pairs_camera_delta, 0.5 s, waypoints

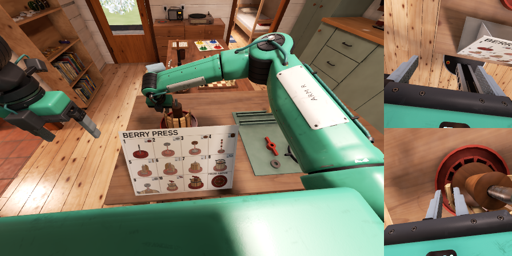R -142 -91 667, 2 30 95, 100 4 -3, 22. L -319 18 341, 0 62 79, 100 -7 5, 110. Base. Camera 617, 0 -61 -79

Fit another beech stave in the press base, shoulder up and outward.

R: position x=+6 y=-40 z=-51 rotation rx=-0.2 ry=+1.1 rz=+1.3 | L: position x=+0 y=+0 z=+0 rotation rx=+0.0 ry=-0.1 rz=+0.1
